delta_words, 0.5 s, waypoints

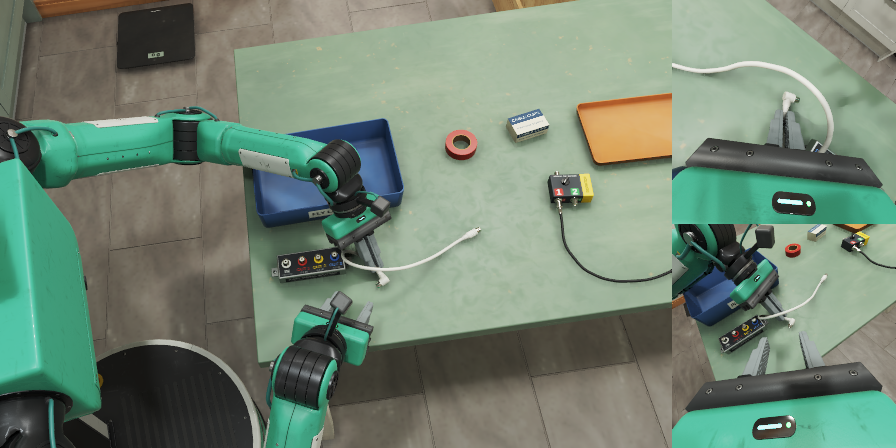R -41 1047 451, 29 60 75, 94 -1 -35, 44. L -4 1155 579, 30 82 -49, -82 -4 -57, 5. Camera 1173, -5 87 50, 100 6 0

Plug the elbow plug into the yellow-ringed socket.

R right 6 up 13 away 7 tipaway 1 cw 2 tipleft 13 close 8 L left 5 up 54 near 2 tipnear 3 cw 12 tipright 2 close 5
